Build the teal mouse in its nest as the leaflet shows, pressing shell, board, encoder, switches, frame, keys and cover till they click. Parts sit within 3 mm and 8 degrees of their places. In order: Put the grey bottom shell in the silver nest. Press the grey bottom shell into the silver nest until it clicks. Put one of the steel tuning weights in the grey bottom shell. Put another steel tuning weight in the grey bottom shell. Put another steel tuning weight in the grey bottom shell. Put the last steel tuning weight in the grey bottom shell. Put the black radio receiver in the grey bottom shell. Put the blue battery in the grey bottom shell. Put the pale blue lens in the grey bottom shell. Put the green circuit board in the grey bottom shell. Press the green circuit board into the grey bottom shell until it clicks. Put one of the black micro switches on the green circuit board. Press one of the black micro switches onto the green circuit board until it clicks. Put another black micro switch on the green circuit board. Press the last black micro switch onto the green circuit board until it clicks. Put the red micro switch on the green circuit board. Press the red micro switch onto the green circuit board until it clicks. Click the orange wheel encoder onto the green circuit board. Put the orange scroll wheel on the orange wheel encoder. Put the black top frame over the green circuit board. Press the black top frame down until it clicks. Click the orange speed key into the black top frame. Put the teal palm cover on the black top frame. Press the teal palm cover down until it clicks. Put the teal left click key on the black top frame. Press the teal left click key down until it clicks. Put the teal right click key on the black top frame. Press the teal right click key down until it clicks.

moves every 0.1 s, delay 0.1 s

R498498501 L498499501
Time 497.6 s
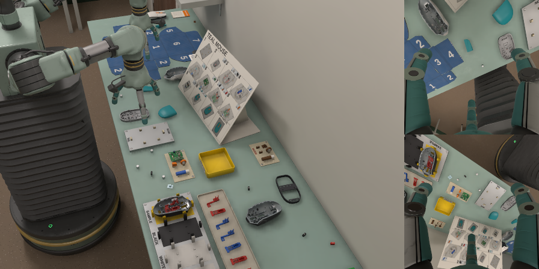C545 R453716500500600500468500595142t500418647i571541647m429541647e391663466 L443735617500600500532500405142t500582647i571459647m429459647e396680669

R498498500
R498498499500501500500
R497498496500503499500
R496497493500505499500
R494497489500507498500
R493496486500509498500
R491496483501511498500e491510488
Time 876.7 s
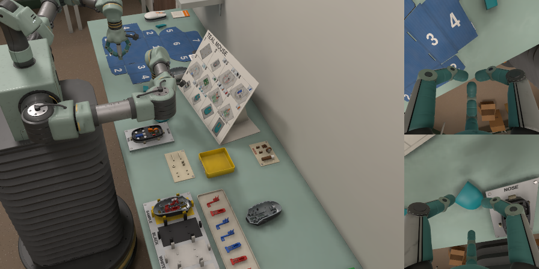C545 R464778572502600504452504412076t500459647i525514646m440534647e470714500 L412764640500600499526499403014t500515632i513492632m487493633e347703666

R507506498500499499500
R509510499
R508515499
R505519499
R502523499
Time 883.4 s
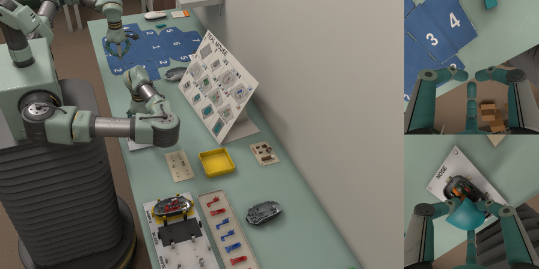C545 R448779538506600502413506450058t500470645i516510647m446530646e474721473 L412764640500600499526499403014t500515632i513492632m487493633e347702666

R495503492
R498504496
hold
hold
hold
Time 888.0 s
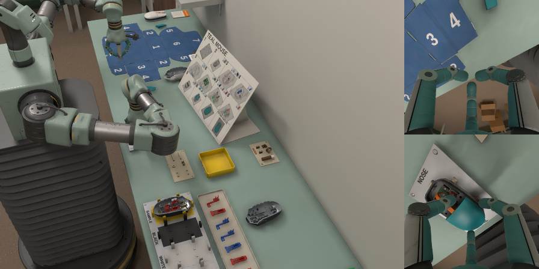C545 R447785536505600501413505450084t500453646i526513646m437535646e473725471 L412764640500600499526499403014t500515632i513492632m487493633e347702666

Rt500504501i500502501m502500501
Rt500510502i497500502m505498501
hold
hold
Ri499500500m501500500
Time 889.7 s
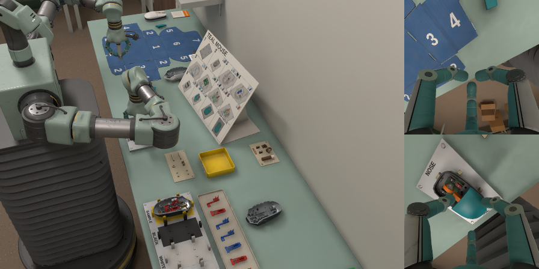C545 R446779540501600500414501450077t500458647i525514647m440534646e474721476 L412764640500600499526499403014t500515632i513492632m487493633e347702666

hold
hold
hold
Rt500521500i487493501m517490501
Rt500520503m527485501
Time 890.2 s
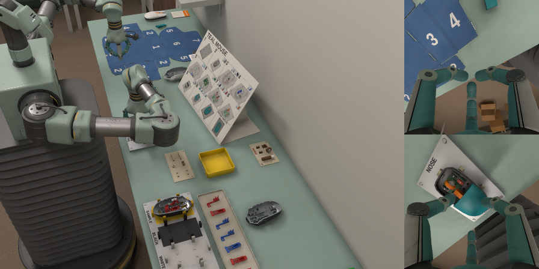C545 R445779541500600500413500450076t500459647i525514647m440534647e473721477 L412764640500600499526499403014t500515632i513492632m487493633e347702666

Rt500521501i486492499m519489504
Rt500517498i491495498m515492503
Rm515492502
Rm518490499
R500499499t500502500m518489498
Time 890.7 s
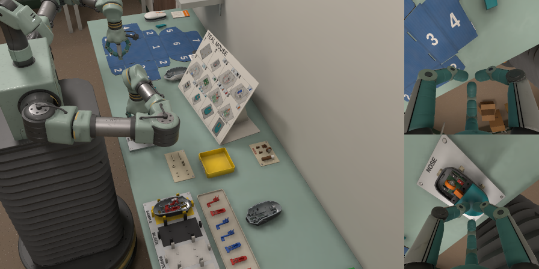C545 R445779541500600500413500450019t500490646i509505647m473516650e474721477 L412764640500600499526499403014t500515632i513492632m487493633e347702666

Rm518489496
Rm513492497
hold
hold
R499500499
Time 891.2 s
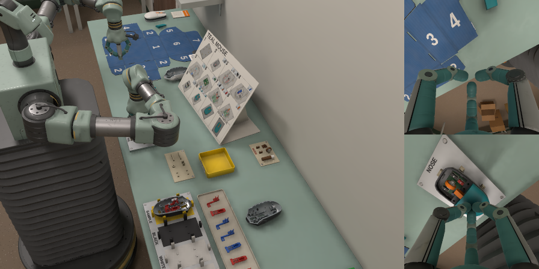C545 R445779541500600500413500450004t500490647i509505647m491505647e474721477 L412764640500600499526499403014t500515632i513492632m487493633e347702666

hold
R499501498
R499501498
R499502498
R499503499
R499504499
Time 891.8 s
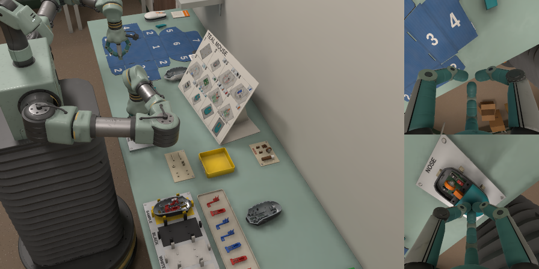C545 R445780541500600500413500450004t500490647i509505647m491505647e473722477 L412764640500600499526499403014t500515632i513492632m487493633e347702666

R499504499
R499505499
R498507499t500498501
R498508498t500497501
R498509498t500495502
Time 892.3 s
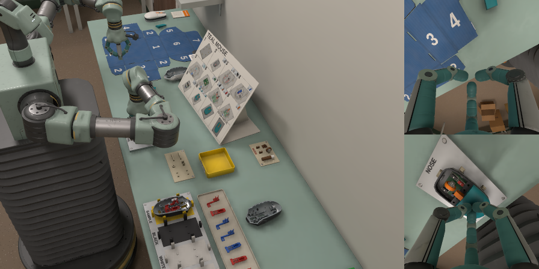C545 R445780541501600500413501450003t500492646i509505647m491505647e473722477 L412764640500600499526499403014t500515632i513492632m487493633e347702666

R498511498t500494503m501500500
R498512498t500493504
R498512498t500492505
Rt500491506m500500501
R498509498t500489507
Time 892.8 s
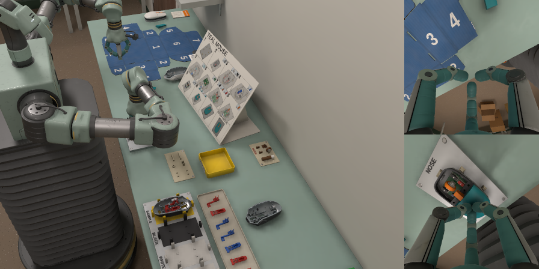C545 R445781541501600501413501450003t500492645i509505647m492505646e473723477 L412764640500600499526499403014t500515632i513492632m487493633e347702666

R498505498
R498501497t500496501m499499500
R498498497t500496499
R498498497500500501500t500497497
Rt500498498
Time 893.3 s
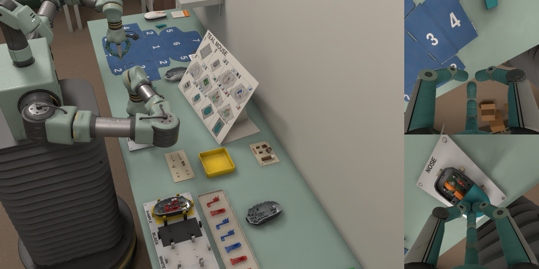C545 R445780541500600500413500450004t500489646i508505647m491505647e473722477 L412764640500600499526499403014t500515632i513492632m487493633e347702666

Rt500501500
hold
Rt500502502
Rt500501501
R500497499t500480499i500500486m500500486 L500499500500497500500t500509500i507496500m492495500
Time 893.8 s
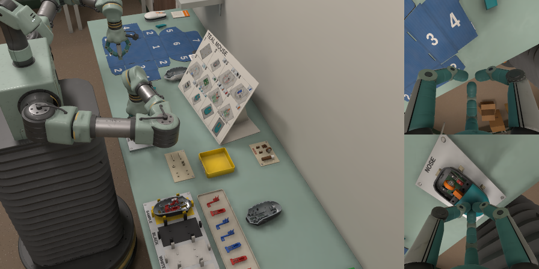C545 R445780541500600500413500450004t500490646i508505647m491505647e473722477 L412764640500600499526499403014t500515632i513492632m487493633e347702666

R500493499t500471494 L499499501500493500500t500513501i511494500m489493500
R501487496 L499498503500484500500
R502479492500501500500t500488496m499501496 L499498506500473500500t500505500
R505471483500504500500t500500495 L499498510500459500500
R510465471500507500500t500504494 L500499513500448500500
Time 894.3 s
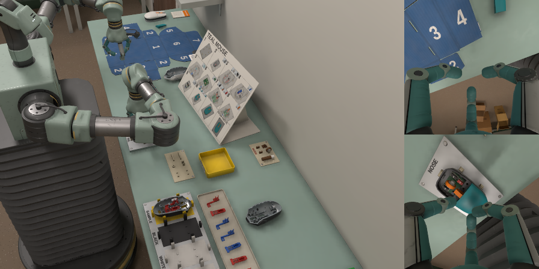C545 R446774539500600500413500451022t500463640i508505633m492504633e474718475 L412764642500600499550499414039t500528633i524487632m476486633e346703666

R515465457500511500500t500505493 L500499515500439500500
R521470444500514500500t500506495 L500499516500435500500
R524479434500517500500t500505497 L500498517501433500500
R526487429500518500500t500504499 L500498517501433500500
R527494427500519500500 L500498517500433500500e498501500
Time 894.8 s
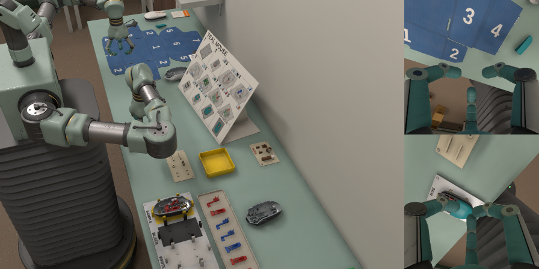C545 R454764517500600501405500469016t500471633i508505633m492505633e471711449 L413764649501600500599499485040t500528633i524486632m476486633e344705667

R527497427500519500500 L499499517500433500500
R527499426499519500500 L499499518500433500500
R527499426499519500500 L499499518500433500500
R527499426499519500500t500502499i492495494m508496494 L500499518500433500500
R526499427500519500500t500498500i499500500m500501500 L500498518500432500500
